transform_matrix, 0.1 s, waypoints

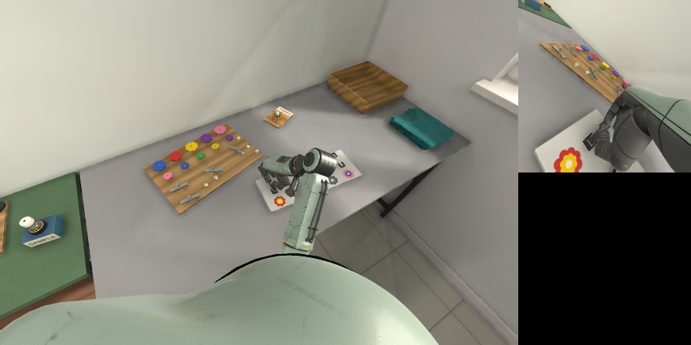R 546 179 30, 3 8 -100, 33 94 9, 3, tips 22 40 128, 24 73 130, 8 53 88, -13 48 79. Base. Head 24 54. Camera 97 30 741, 54 24 -81, 41 -91 0
matrix: -0.942 0.333 0.028 0.546 0.334 0.939 0.081 0.179 0.001 0.086 -0.996 0.030; gripper: 0.003; thumb: 0.022 0.040 0.128; index: 0.024 0.073 0.130; middle: 0.008 0.053 0.088; ring: -0.013 0.048 0.079
base: 0.000 0.000 0.000
head: 0.420 0.944

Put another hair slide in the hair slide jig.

matrix: -0.942 0.334 0.027 0.542 0.335 0.939 0.081 0.188 0.002 0.086 -0.996 0.051; gripper: 0.005; thumb: 0.022 0.038 0.128; index: 0.024 0.074 0.130; middle: 0.008 0.053 0.089
head: 0.410 0.942
